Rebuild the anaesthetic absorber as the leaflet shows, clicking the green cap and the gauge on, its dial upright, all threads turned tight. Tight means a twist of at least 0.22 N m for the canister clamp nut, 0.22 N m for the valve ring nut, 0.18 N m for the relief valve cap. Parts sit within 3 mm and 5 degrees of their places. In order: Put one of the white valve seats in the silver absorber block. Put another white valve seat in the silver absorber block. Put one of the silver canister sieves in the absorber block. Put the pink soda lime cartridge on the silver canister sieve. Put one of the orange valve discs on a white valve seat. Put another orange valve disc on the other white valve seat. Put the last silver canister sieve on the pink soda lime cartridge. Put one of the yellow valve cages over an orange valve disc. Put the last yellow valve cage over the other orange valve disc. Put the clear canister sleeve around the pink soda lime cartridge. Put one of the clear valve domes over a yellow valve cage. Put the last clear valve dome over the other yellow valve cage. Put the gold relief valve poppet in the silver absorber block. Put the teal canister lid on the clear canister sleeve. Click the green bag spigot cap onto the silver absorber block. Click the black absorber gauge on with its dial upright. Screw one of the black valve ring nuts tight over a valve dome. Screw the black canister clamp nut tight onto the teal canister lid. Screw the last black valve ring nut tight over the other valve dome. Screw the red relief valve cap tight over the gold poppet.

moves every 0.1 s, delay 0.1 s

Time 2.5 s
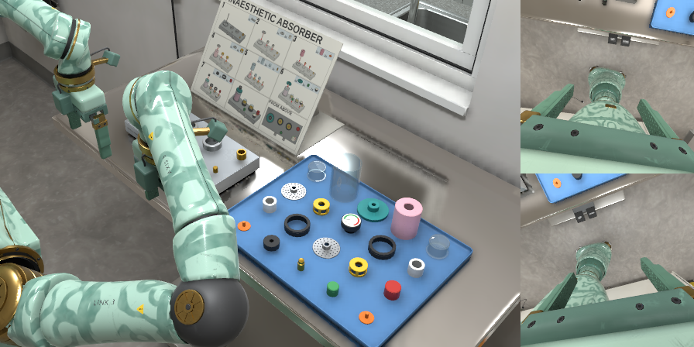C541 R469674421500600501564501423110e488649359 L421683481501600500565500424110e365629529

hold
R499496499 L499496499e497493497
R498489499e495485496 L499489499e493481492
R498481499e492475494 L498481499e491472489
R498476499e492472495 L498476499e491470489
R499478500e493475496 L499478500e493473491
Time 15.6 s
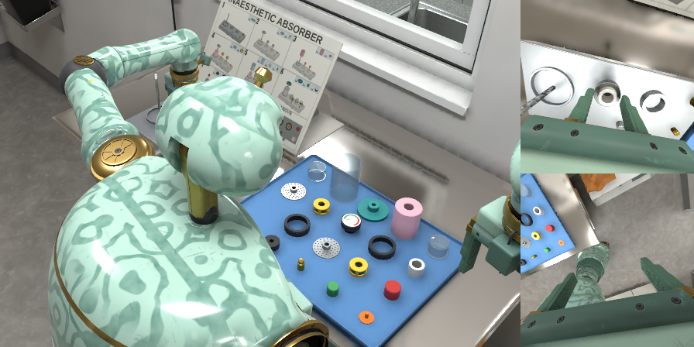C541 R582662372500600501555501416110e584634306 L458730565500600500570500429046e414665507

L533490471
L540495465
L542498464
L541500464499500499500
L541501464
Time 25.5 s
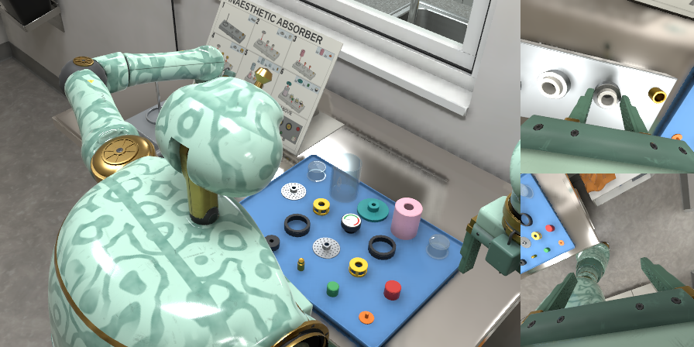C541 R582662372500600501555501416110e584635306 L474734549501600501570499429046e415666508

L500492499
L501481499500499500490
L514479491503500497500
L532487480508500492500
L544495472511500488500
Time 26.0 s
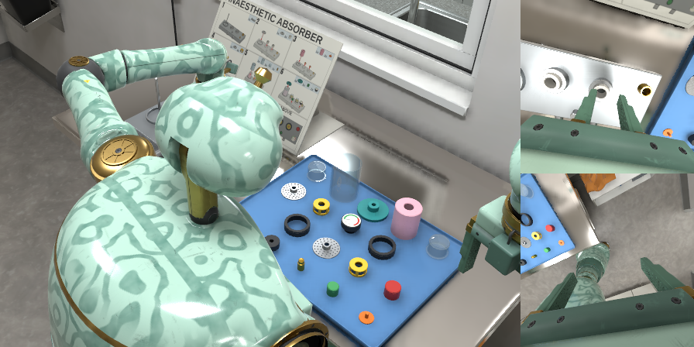C541 R582662372500600501555501416110e584634306 L480727545507600506571500429036e413665507

L547499470512500487500
L547502470512500487500e508498505
L547503470512500487500e514495508
L547504470512500487500
L547506470512501487500
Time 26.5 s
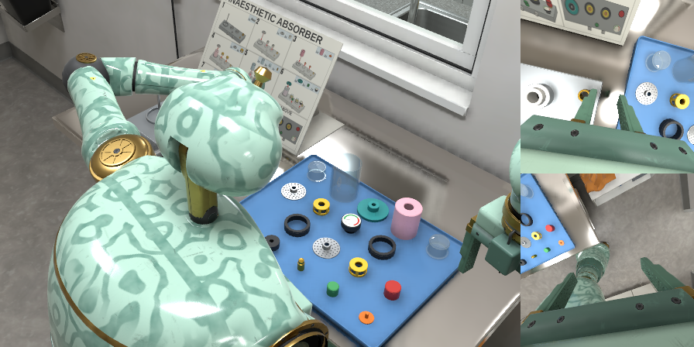C541 R582662372500600501555501416110e584634306 L506728529529591529571500430036e419664510

L544511471512501488500
L540516474511500488500
L529518480508500490500
L516517489504501494500
L506511496
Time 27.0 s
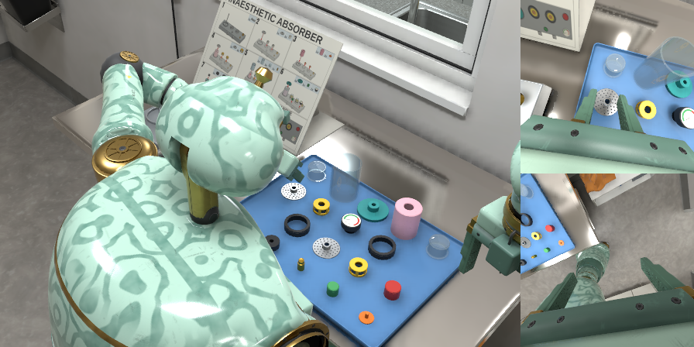C541 R582662372500600501555501416110e584634306 L524736518544579543571499429036e435667514

L501505499501500499500
hold
hold
L500501499
L500508500
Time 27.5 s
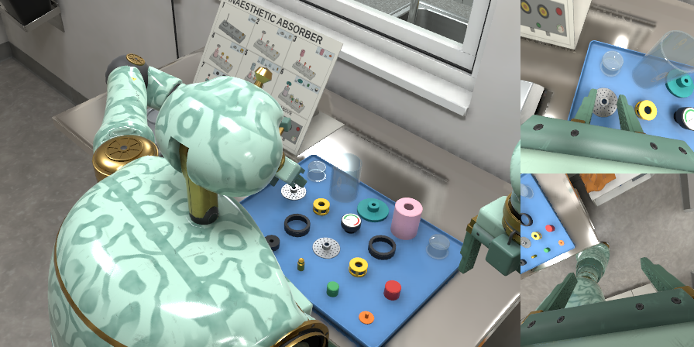C541 R582662372500600501555501416110e584634306 L525738517545578544571499429036e436668514

L500515501
L499515501
L499511500
L499506500
hold
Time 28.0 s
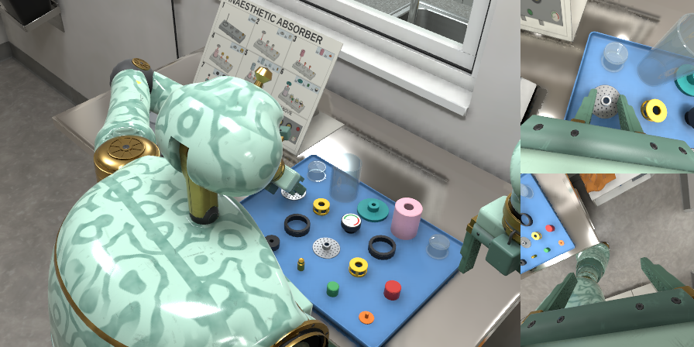C541 R582662372500600501555501416110e584634306 L525744518545578544571499429036e438670515

hold
L500500500500500500472
hold
hold
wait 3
L496489502
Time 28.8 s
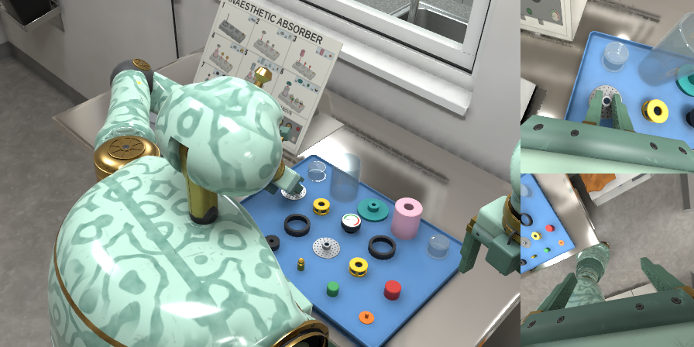C541 R582662372500600501555501416110e584634306 L525744518545578544571499429017e438670515

L490477506e483487498
L480470515
L470467523
L463469527
L461474528
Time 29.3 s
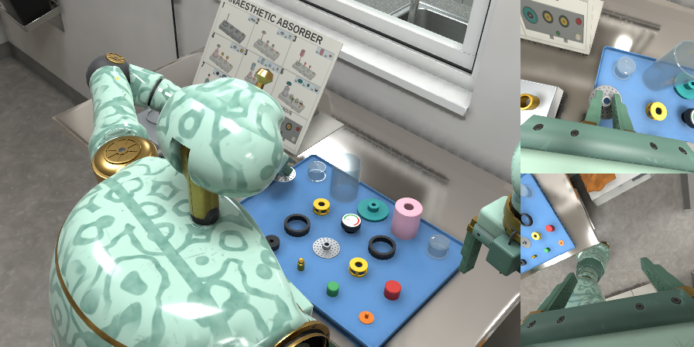C541 R582662372500600501555501416110e584635306 L514731526545578544571499429017e417666509

L461477529
L460479530
L459480531
L458480531
L459480531
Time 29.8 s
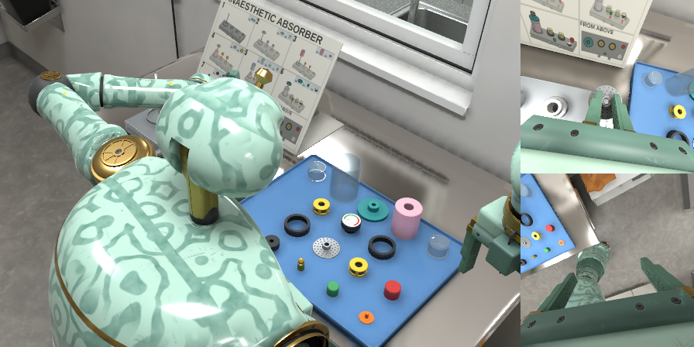C541 R582662372500600501555501416110e584635306 L492718542545578544571499429017e396670495

L459480531e482506481
L459481530e486508484
L459481530e490506488
L459481531e493503492
L459480531e497502496
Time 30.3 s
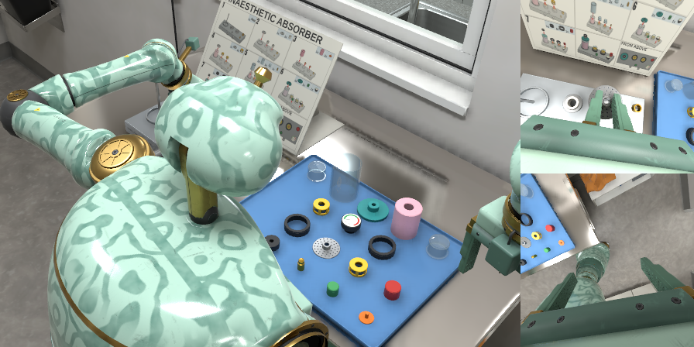C541 R582662372500600501555501416110e584635306 L469708559545578544571499429017e389672487

L459481531e499501499
L459482530e501500501
L458485530e504500505
L461488529e507498509
L470496523
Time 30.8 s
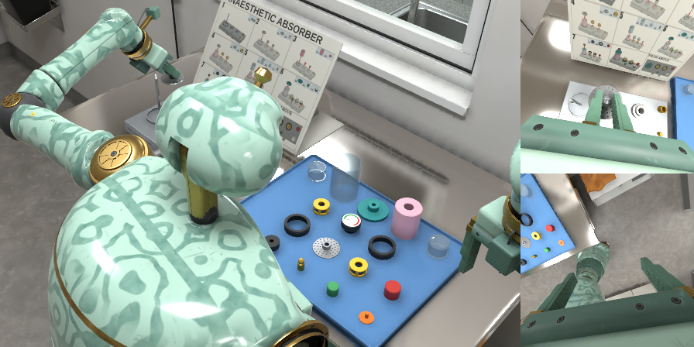C541 R582662372500600501555501416110e584634306 L446698576546578543570498429017e390673488

L480502516
L489503508
L497501502
hold
hold
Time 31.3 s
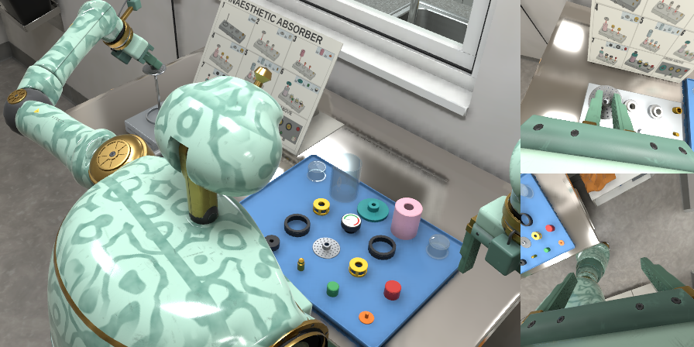C541 R582662372500600501555501416110e584634306 L438699582545578544571499429017e391672490

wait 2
L500500499
L500502500
L500504500
L500504500
L500505499
